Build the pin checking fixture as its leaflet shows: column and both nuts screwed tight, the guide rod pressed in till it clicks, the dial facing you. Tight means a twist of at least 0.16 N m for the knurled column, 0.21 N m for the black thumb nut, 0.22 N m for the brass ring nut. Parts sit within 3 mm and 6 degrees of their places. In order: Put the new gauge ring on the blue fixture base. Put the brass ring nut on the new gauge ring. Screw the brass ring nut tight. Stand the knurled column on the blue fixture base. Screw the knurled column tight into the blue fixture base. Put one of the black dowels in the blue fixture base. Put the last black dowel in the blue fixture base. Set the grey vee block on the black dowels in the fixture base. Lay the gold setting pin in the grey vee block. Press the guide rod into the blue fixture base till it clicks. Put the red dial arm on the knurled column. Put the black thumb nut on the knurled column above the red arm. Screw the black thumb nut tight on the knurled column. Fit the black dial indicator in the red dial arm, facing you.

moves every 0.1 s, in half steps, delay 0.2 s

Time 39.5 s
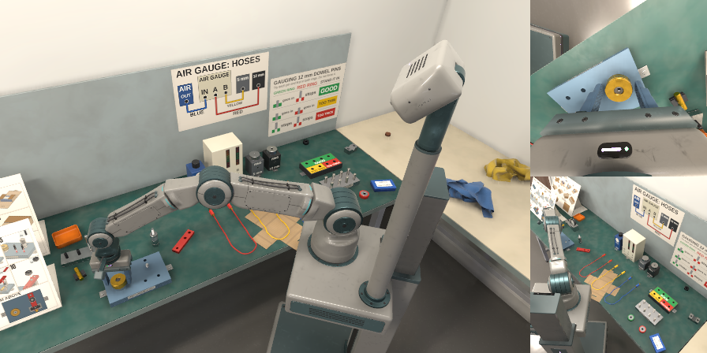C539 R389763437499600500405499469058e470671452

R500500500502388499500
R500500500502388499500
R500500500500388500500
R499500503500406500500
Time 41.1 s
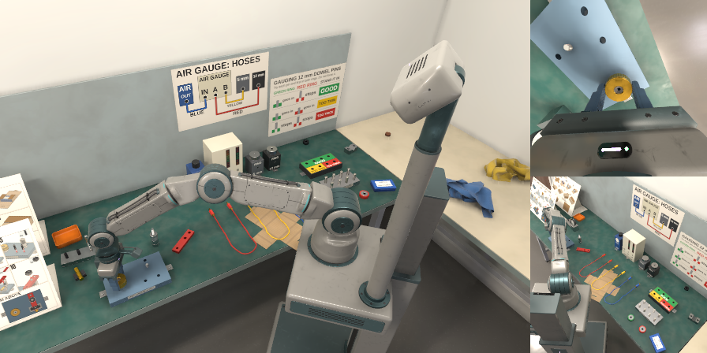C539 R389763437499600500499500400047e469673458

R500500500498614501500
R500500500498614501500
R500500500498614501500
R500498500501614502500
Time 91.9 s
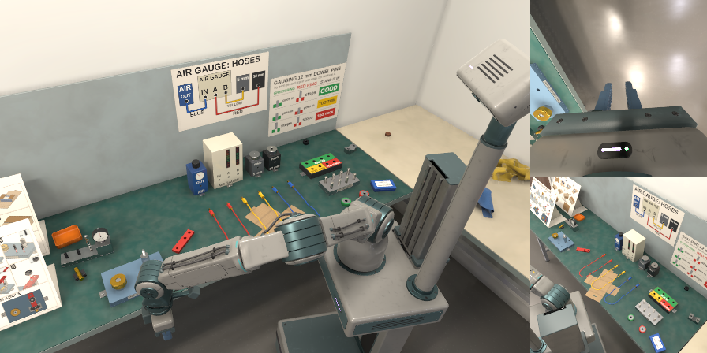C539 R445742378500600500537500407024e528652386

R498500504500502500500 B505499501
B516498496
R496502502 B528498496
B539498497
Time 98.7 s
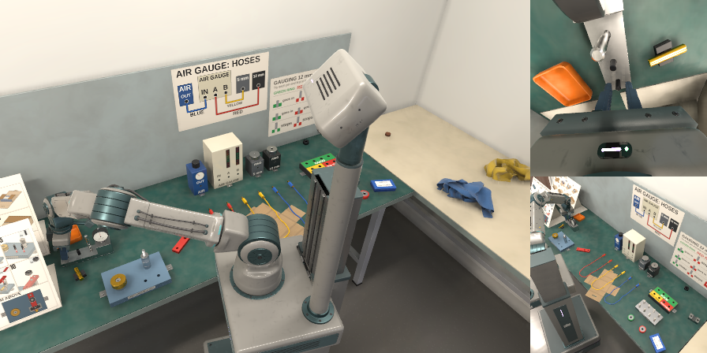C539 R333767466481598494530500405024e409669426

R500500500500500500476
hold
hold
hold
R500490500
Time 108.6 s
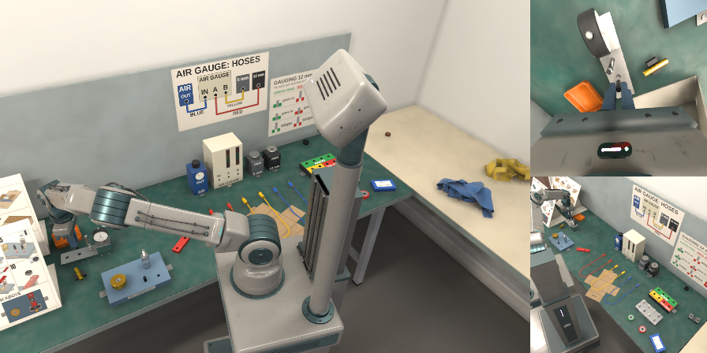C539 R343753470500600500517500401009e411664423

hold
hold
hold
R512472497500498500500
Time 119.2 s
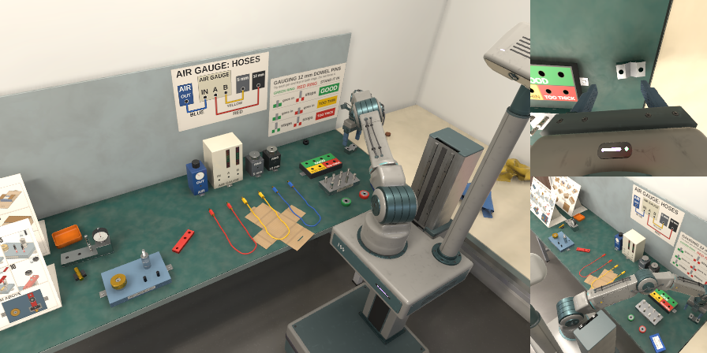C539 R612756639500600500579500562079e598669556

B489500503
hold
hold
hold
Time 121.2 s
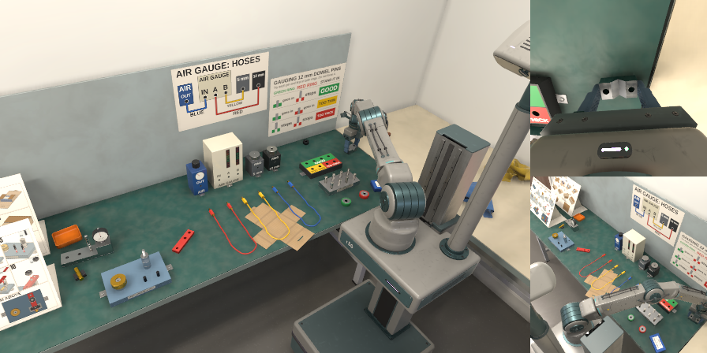C539 R615771645500600500577500563064e606682563

R500472500
R500446500
R500426500
R500424500
R500432500
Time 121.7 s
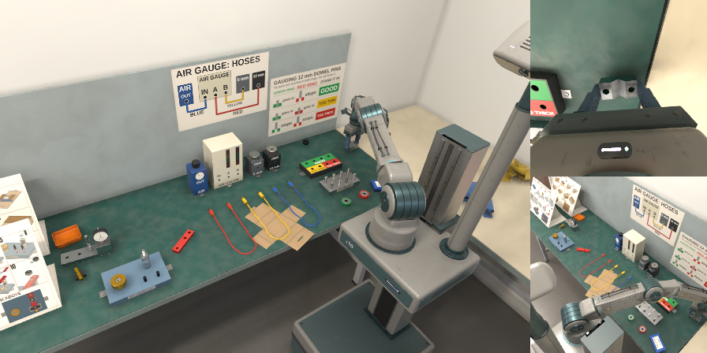C539 R615763645500600500577500563064e605676562

R500454500
R500476500
hold
hold
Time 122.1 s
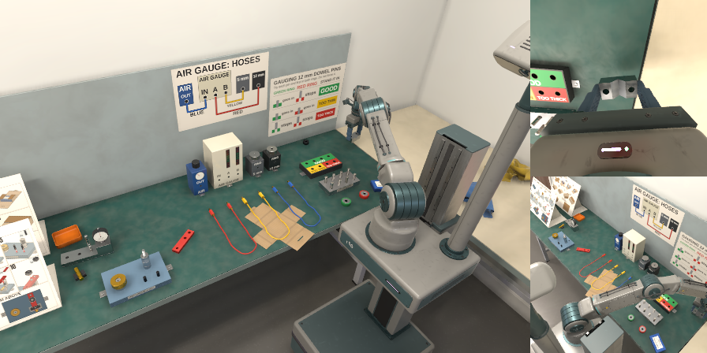C539 R615753645500600500577500563064e605671561

R480488475
R459478445500504500500
R432472416502506501500
R420478396500508500500
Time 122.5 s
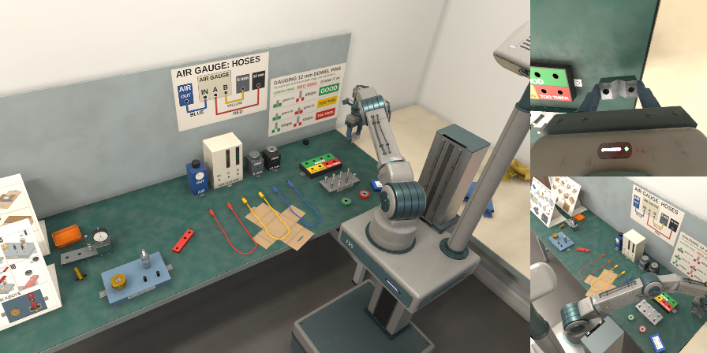C539 R611751641500600500578500563064e601663558

R412484389500506500500
R411486386498508499500
R411488386498508499500
R413490389498508499500
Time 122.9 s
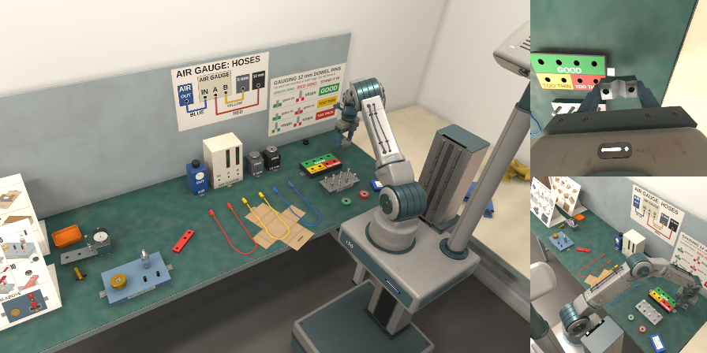C539 R595748619500600501581500558064e588643544

R411490388498508499500
R411488388500508500500
R413488387500506500500
R413488387499506502500
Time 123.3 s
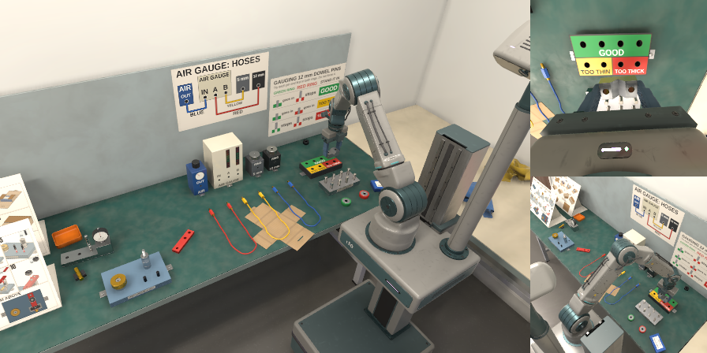C539 R579747599500600500584500554064e580633533

R413488389497508501500
R412488390498508499500
R413488389498508499500
R413488389500508500500e467476419
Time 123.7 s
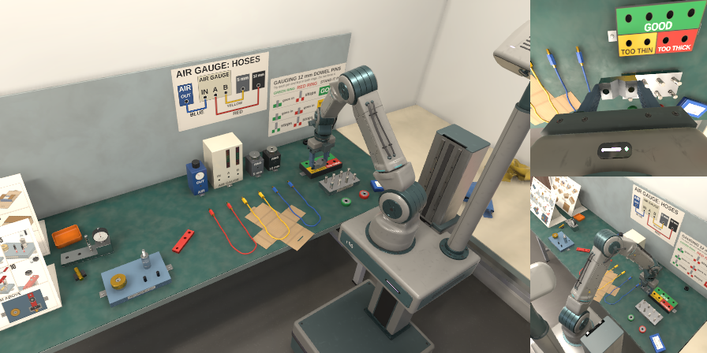C539 R562745576500600500587500549064e573624517

R413488389500508500500
R411488388500506500500
R413486389500508500500
R416486392500508500500
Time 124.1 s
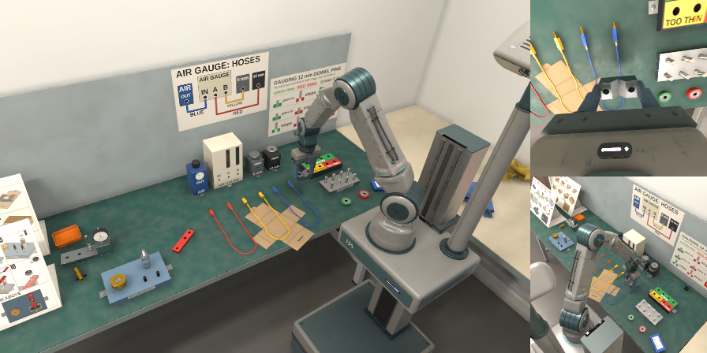C539 R541743550500600500590500544064e565618497

R429486408500506500500
R447486432499504502500
R473490464
R490494487
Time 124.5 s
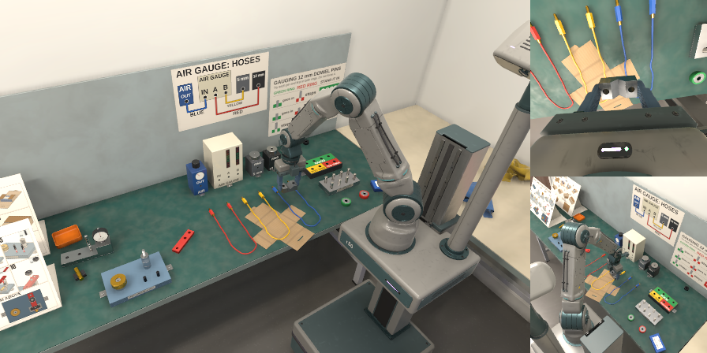C539 R527740531500600501592500540064e563616484

R500498500498500499500
hold
hold
R500498500
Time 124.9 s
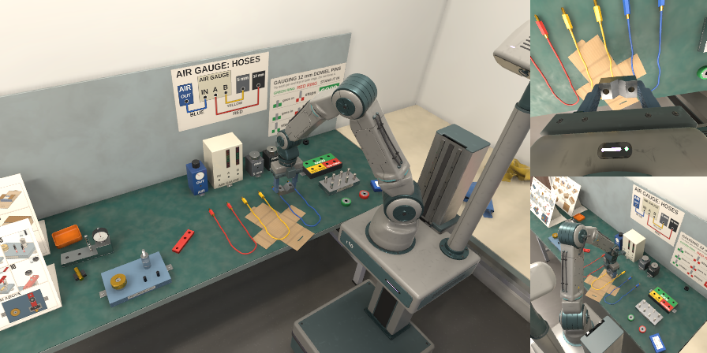C539 R526740529500600500592500540064e563616483

B504500500
B511500501
B520500502
B529500504
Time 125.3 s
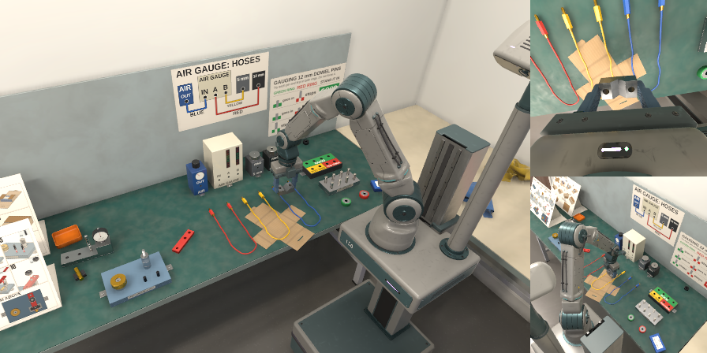C539 R525740529500600499592500540064e561616483

B537500505
B545500506
B552500506
B558500506
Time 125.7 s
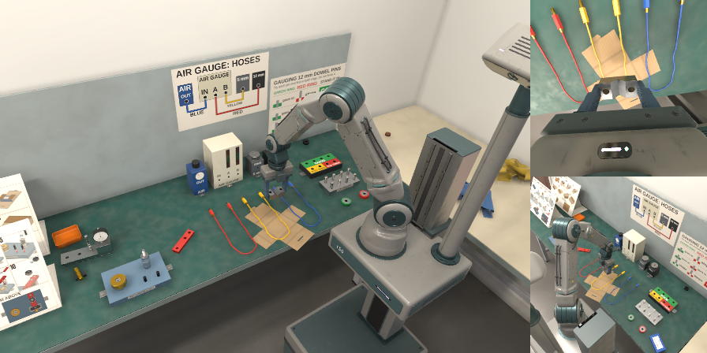C539 R512740520500600499591500541064e549616475

B563501507
B567501508
B571501507
B574500505
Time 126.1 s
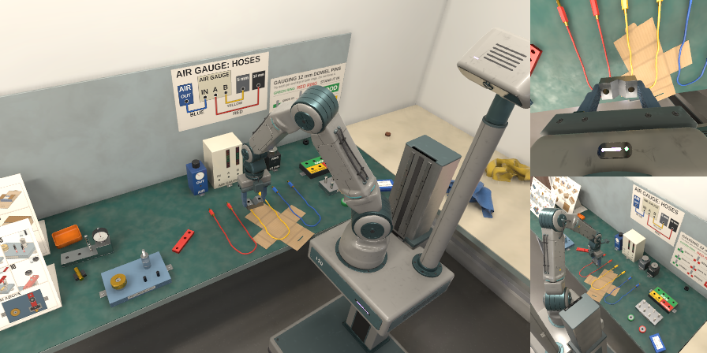C539 R493740507500600499591500542064e534616464

B575500506
B576501508
B576501509
B575501508
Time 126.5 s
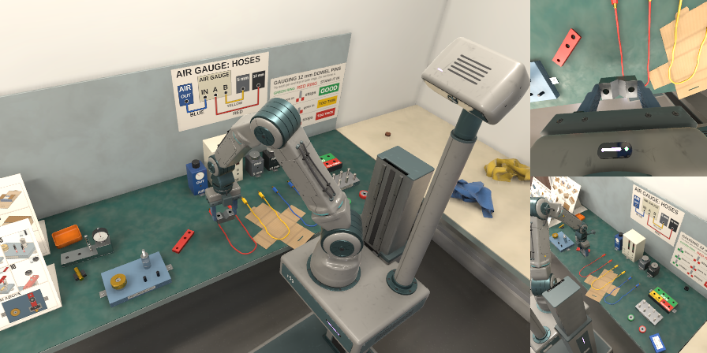C539 R464740486500600500590500544064e503616442

B572500505
B568500506
B564500506
B559501507
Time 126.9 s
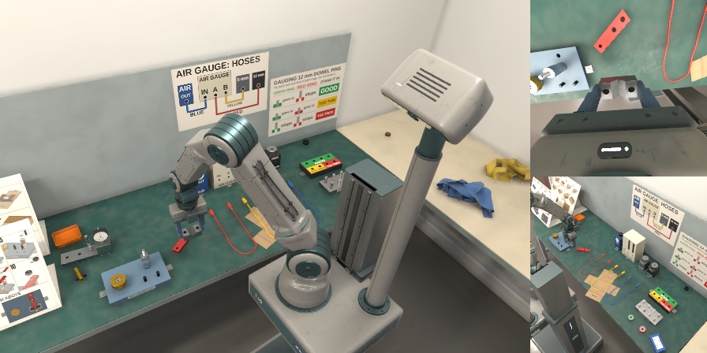C539 R441740469500600500589500546064e484616428

B553501506
B546500504
B539500502
B531500502
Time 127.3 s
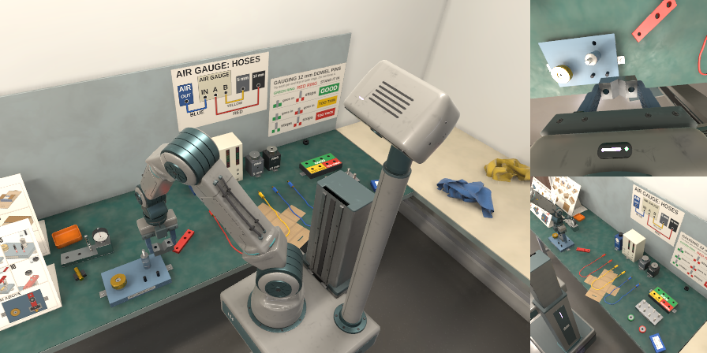C539 R420740452500600500588500547064e461616409

B522500503
B514500501
hold
hold
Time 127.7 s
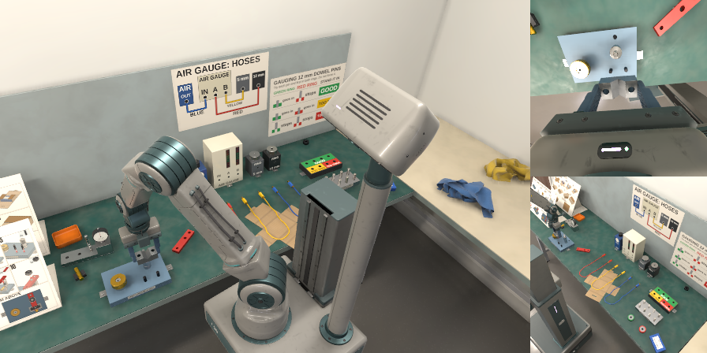C539 R412740445500600500588500548064e453616403

hold
hold
hold
R502530501
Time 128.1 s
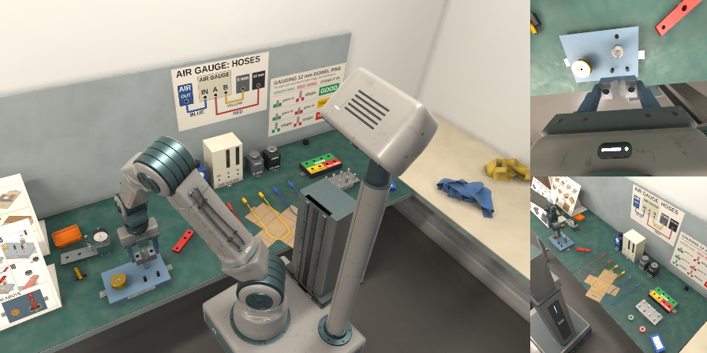C539 R412740445500600500588500548064e452616403

R504560502500498500500
R504576502500498500500
R502566501
R504540500
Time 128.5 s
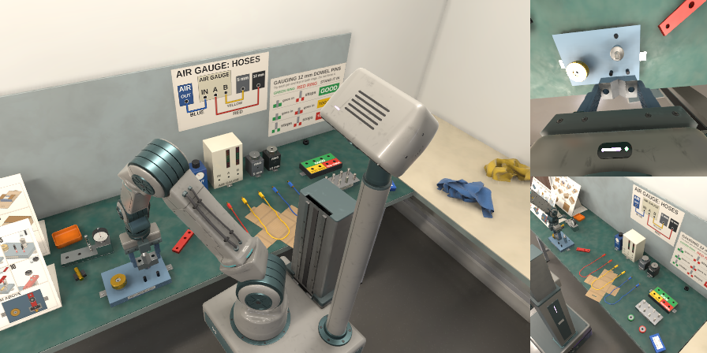C539 R412750446500600500587500549064e447621406

hold
R500498500
hold
R500500500
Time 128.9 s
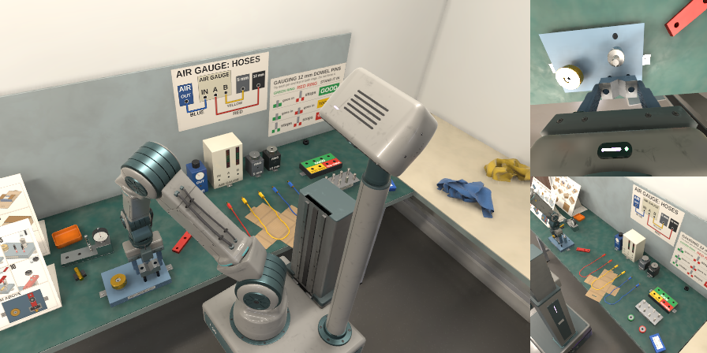C539 R412755446500600500587500549064e444623409

R500516500
R503530499501498503500
R503532499
R503524499
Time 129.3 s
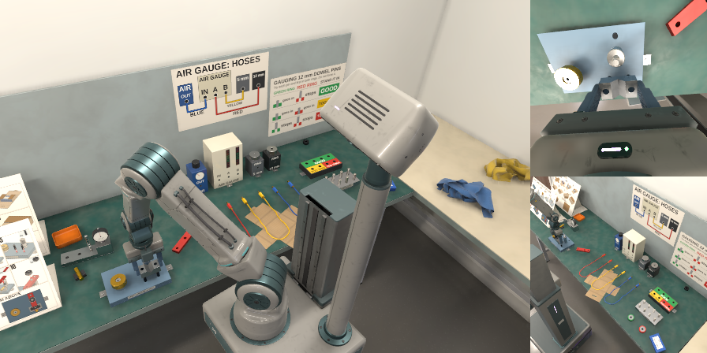C539 R412757446500600500587500549064e443624409

R501526498
R498532499
R500522500
hold
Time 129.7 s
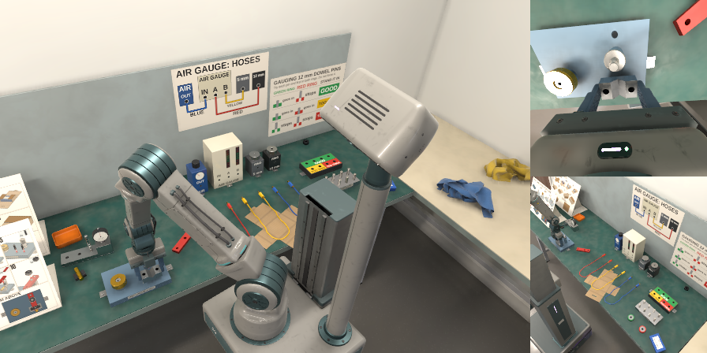C539 R412764446499600500587501550064e440627413

hold
R500500500500500500514
R500502500500500500513
hold
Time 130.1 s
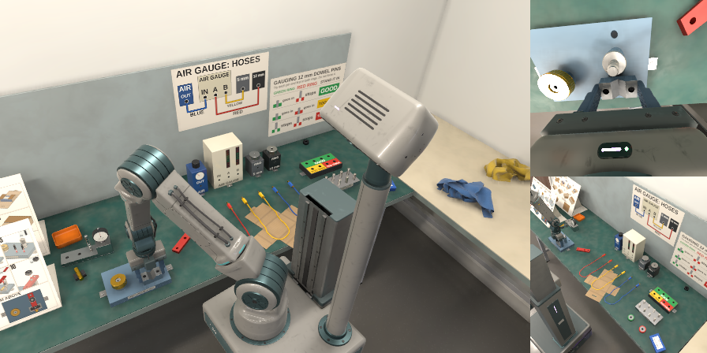C539 R413766446499600500587501549064e439629414

hold
R500494500
R500476500
R496456496
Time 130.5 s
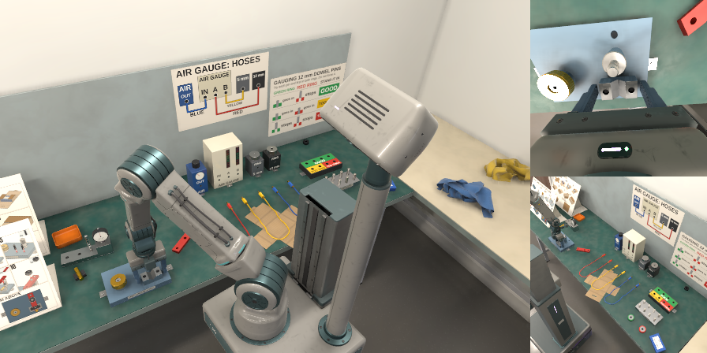C539 R413766446499600500587501549077e439629414

R470448480500498500500
R437454464500494500460
R411466458501492498460
R402474463501490498472
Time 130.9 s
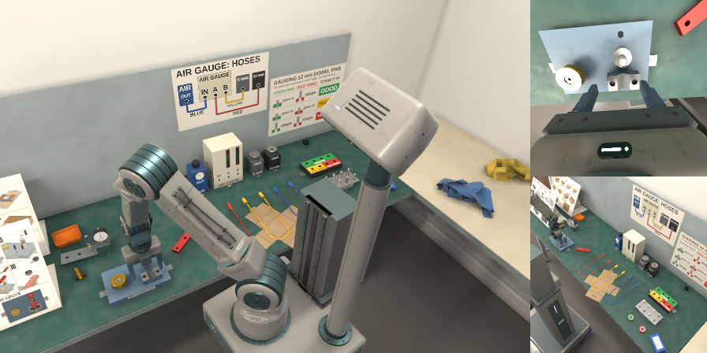C539 R407757442499600500586501551056e441625407

R397478473500490500500
R394476483500492500500
R393474496500492500500
R392472506500492500500
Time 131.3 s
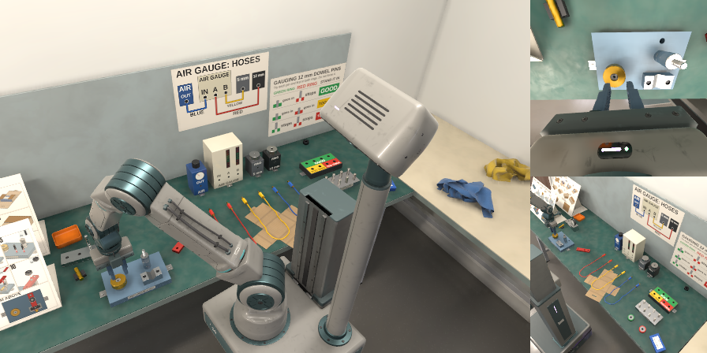C539 R386752436499600500583500557028e435630399

R394472519500490500500
R400474530500490500500
R408484537500492500500
R422498539499494502500
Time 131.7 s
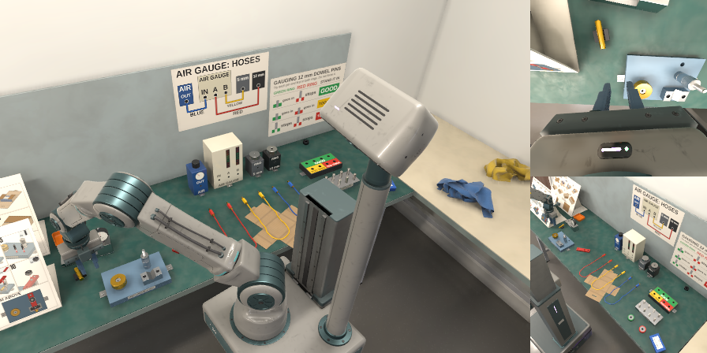C539 R365746439500600500579500562028e427639401

R454514526499496502500
R483522512
R500516500
hold
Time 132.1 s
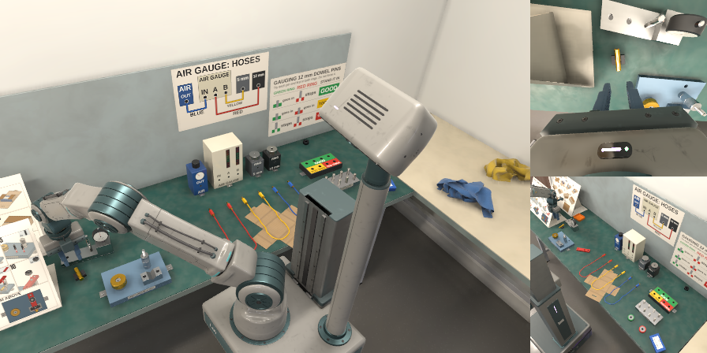C539 R354748444500600500577500564028e422648405

R500500500500500500500
R500500500
hold
R500504500
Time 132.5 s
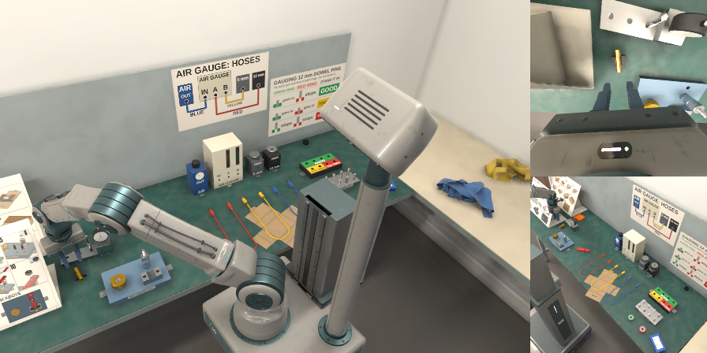C539 R354748444500600500577500564028e421648405

R500526500
R500550500
R503570499
R503572499
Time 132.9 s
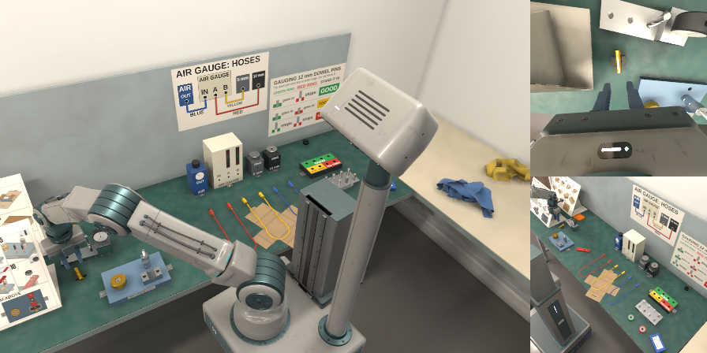C539 R354753444500600500577500564028e420651406

R503566499
R500556500
R500546500
R501536498
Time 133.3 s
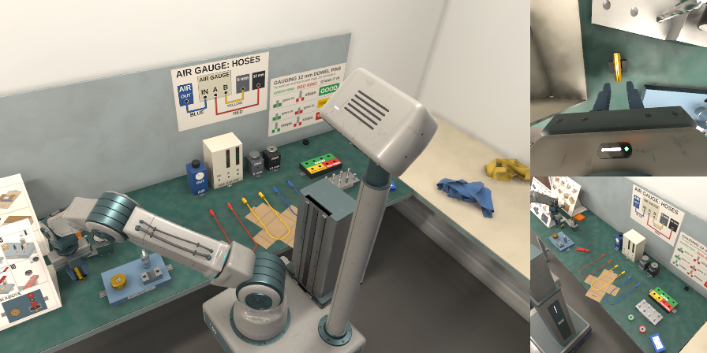C539 R354765444500600500577500564028e417657407

R500520500
R500508500
hold
R501500498500500500479
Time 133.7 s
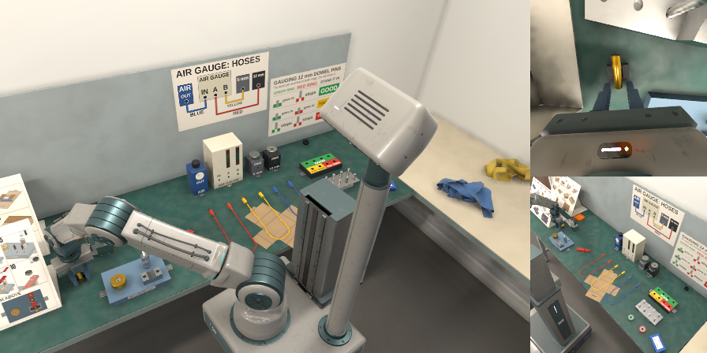C539 R354772444500600500577500564028e415661408

hold
R500498500
hold
R500494500
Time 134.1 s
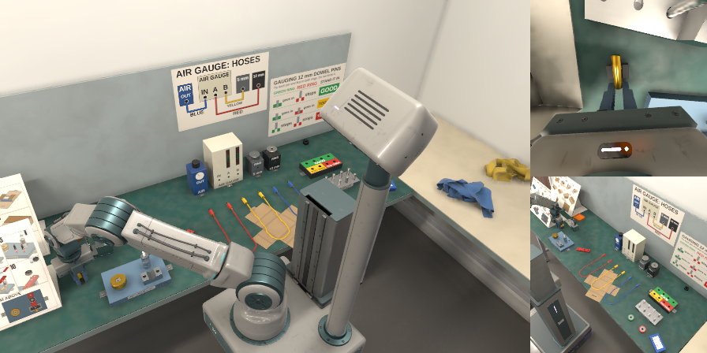C539 R354772444500600500577500564013e415661408

R500476500
R500450500
R500424500
R500408500
R500412500
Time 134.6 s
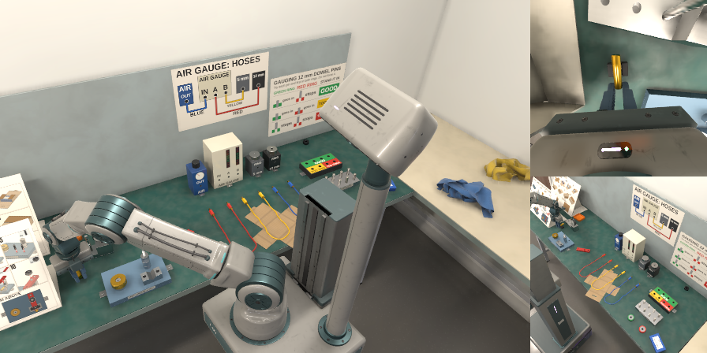C539 R354767444500600500577500564013e417658407

R500428500
R500460500
hold
hold
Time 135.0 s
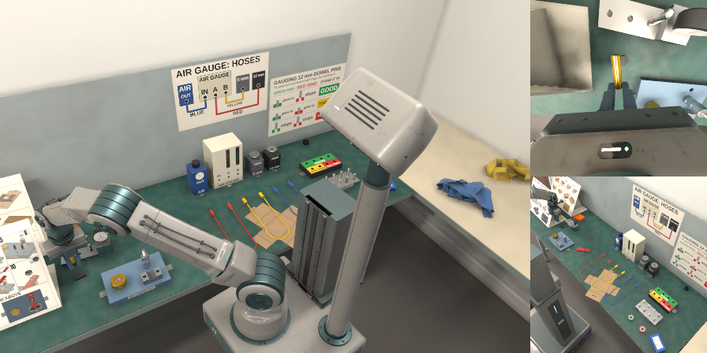C539 R354749444500600500577500564013e422648406

hold
R526492484500504500500
R553486466500506500500
R581488453502508501500
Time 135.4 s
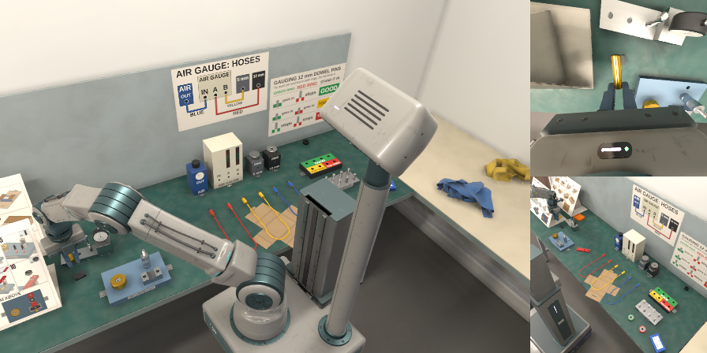C539 R354749444500600500577500564013e421648406

R597498452500508500500
R609504461500508500500
R614504470498508499500
R616502482501510498500
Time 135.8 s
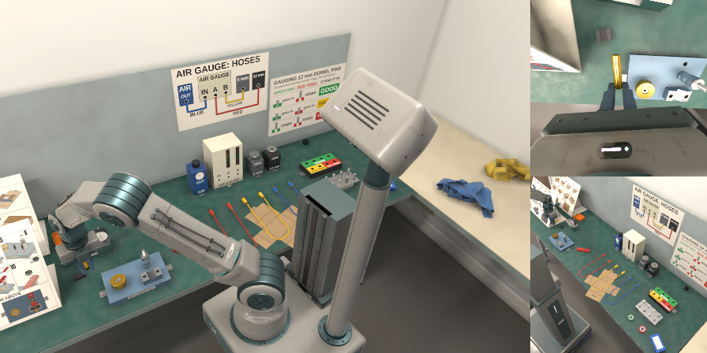C539 R371747435499600500580501560013e429636399

R616500495501510498500
R616498509501508498500
R614498519498508499500
R599502525498508499500
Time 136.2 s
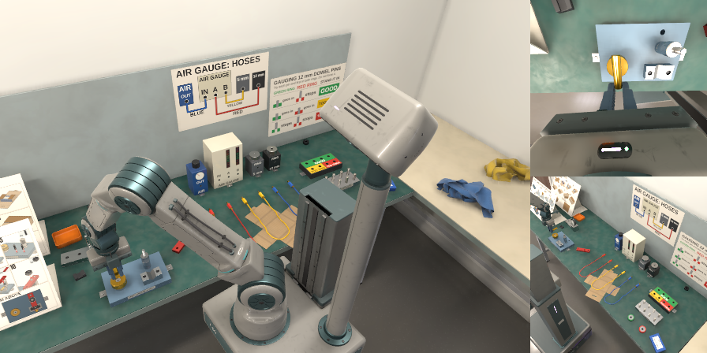C539 R395748433499600500584500554013e441624397

R579506526500506500500
R552510521501504498500
R529514514501504498500
R513514506
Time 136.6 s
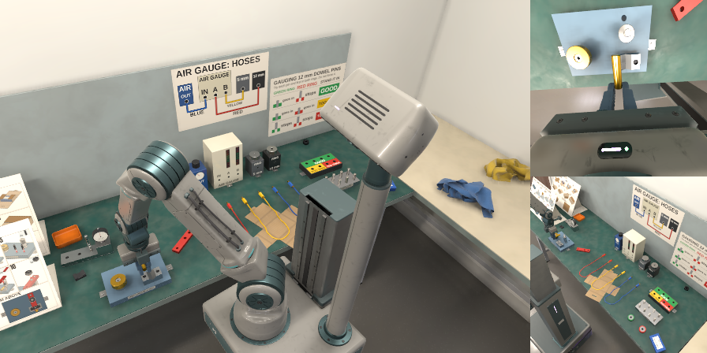C539 R414748438499600500586501550013e449618402

R505510503
R502504501
hold
hold
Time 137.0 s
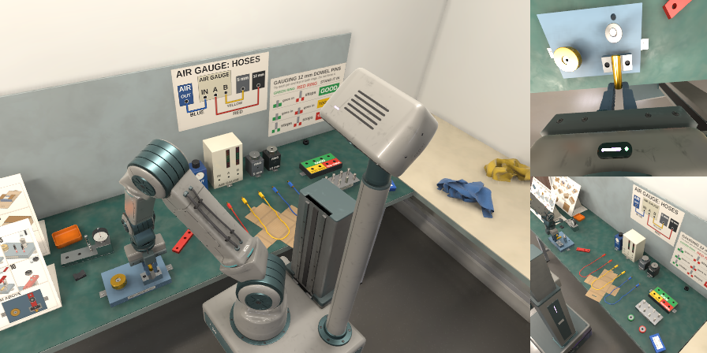C539 R416751439500600500587500549013e449618404

R498528499
R499554497497498501500
R500562500
R500550500
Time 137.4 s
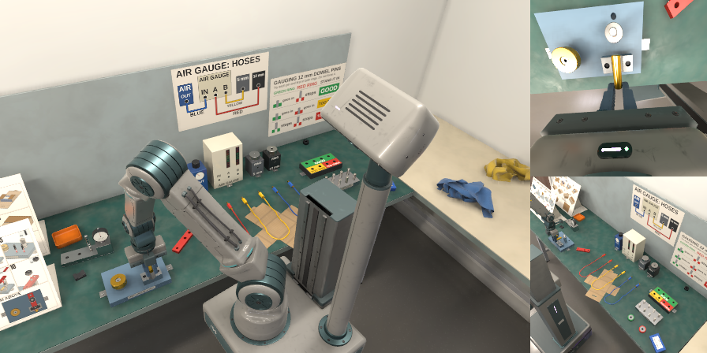C539 R416756439500600500587500550013e445621407

R501534498
R498520499
R499508502
hold
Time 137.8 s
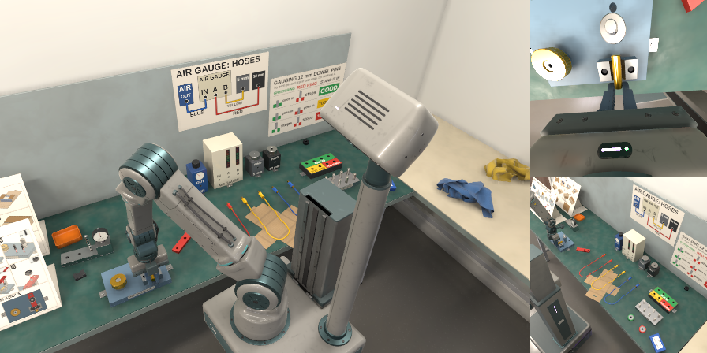C539 R416764439500600499587501550013e441626411

hold
hold
R501500498500500500514
R501500498500500500513
hold
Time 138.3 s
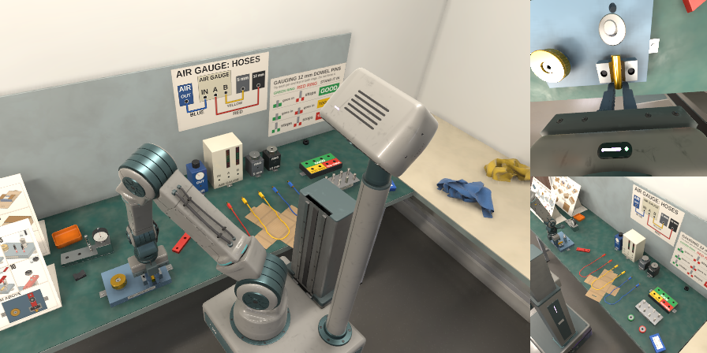C539 R416765439500600499587501550013e441626411

hold
R500488500
R500466500
R479452503500488500500
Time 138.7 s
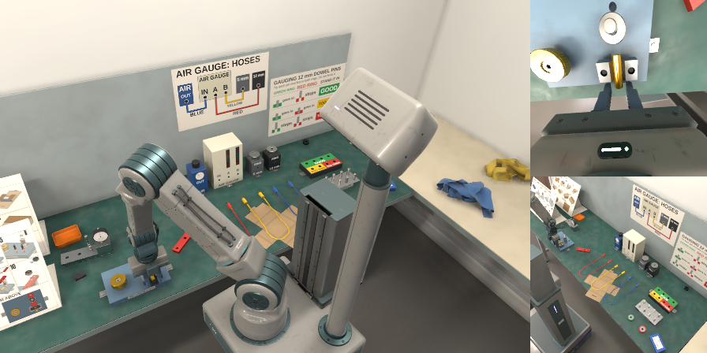C539 R416764439500600499587501550026e441626411

R442452505500466500500
R405462511500448500496
R387468520502440501500
R384472531500438500500
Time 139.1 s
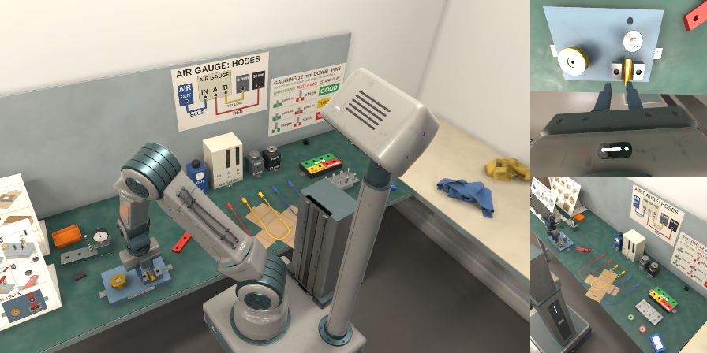C539 R406755440500600499575501566026e443624407

R384474540500438500506
R387474551500440500500e462544528
R391470557501440503500
R398468565501440503500
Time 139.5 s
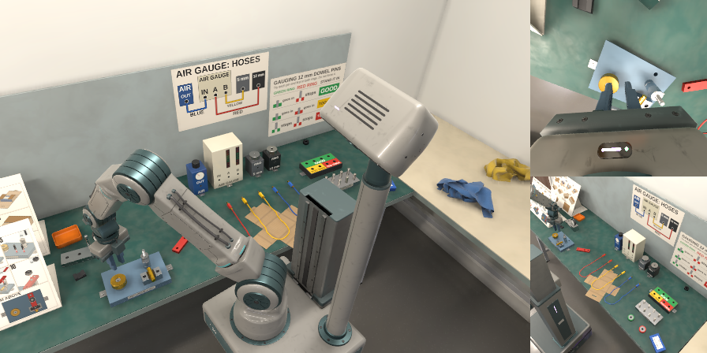C539 R385750446500600499545501589022e438629410

R404468575500440500500
R411470581500442500500
R419472582499446502500
R436484575501452503500
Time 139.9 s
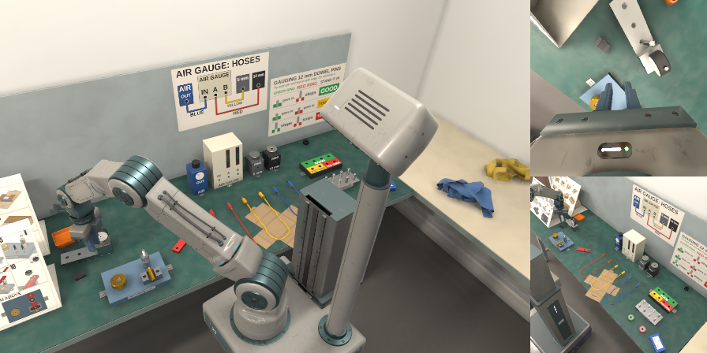C539 R362743461501600499498501600022e429643422

R456502561501462503500
R473510536501474503500
R487506516
hold
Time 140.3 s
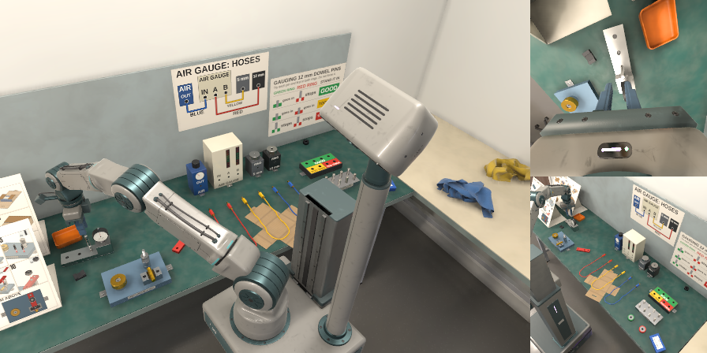C539 R353742474500600499471501596022e425657431

R500500500
R500500500500500500500
R500500500
hold
R500514500
